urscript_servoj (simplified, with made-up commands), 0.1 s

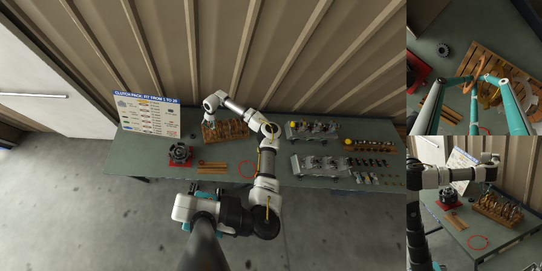R joints 86 11 -96 67 -92 83 -54, 575 67 126, 0 -1 -100, 36 -93 1, 1, tips 0 -8 200, 5 3 201, -6 4 200. Torso joints 462. Base. Camera 41 8 1115, 41 9 -91, 20 -98 0
servoj([1.4941, 0.1846, -1.6687, 1.1623, -1.6070, 1.4421, -0.9510])
rq_move(253)
set_thumb([0.000, -0.008, 0.200])
set_index([0.005, 0.003, 0.201])
set_middle([-0.006, 0.004, 0.200])
set_torso([0.462])
set_base([0.000, 0.000, 0.0000])

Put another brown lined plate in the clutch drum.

servoj([1.5507, 0.2096, -1.6427, 1.2224, -1.5743, 1.4964, -0.9217])
rq_move(255)
set_thumb([0.000, 0.002, 0.196])
set_index([-0.003, -0.003, 0.196])
set_middle([0.002, -0.001, 0.195])
set_base([0.000, 0.000, 0.0002])
